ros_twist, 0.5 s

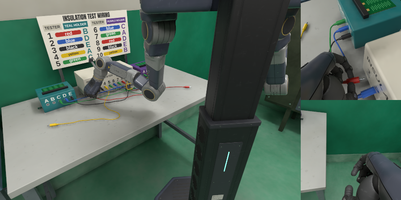R 443 -339 154, -4 40 -91, 100 9 0, 12, tips 17 28 106, 17 66 108, 6 43 74, -10 40 66, -21 39 59. L 367 571 33, 48 1 -88, 56 -77 30, 1, tips 16 -35 107, 22 -56 108, 6 -45 62, -10 -43 55, -22 -43 50. Base. Camera -599 273 532, 87 -3 -50, -6 -100 -3

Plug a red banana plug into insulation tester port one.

right_twist: {linear: {x: 0.000, y: 0.000, z: 0.000}, angular: {x: 0.00, y: 0.00, z: 0.00}}
right_gripper: {position: 0.012}
right_thumb: {thumb_x: 0.000, thumb_y: 0.000, thumb_z: 0.000}
right_index: {index_x: 0.000, index_y: 0.000, index_z: 0.000}
right_middle: {middle_x: 0.000, middle_y: 0.000, middle_z: 0.000}
right_ring: {ring_x: 0.000, ring_y: 0.000, ring_z: 0.000}
right_little: {little_x: 0.000, little_y: 0.000, little_z: 0.000}
left_twist: {linear: {x: -0.003, y: 0.005, z: -0.003}, angular: {x: -0.03, y: 0.05, z: 0.11}}
left_gripper: {position: 0.000}
left_thumb: {thumb_x: 0.000, thumb_y: 0.000, thumb_z: 0.000}
left_index: {index_x: 0.000, index_y: 0.000, index_z: 0.000}
left_middle: {middle_x: 0.000, middle_y: 0.000, middle_z: 0.000}
left_ring: {ring_x: 0.000, ring_y: 0.000, ring_z: 0.000}
left_little: {little_x: 0.000, little_y: 0.000, little_z: 0.000}
cmd_vel: {linear: {x: 0.000, y: 0.000}, angular: {z: 0.000}}
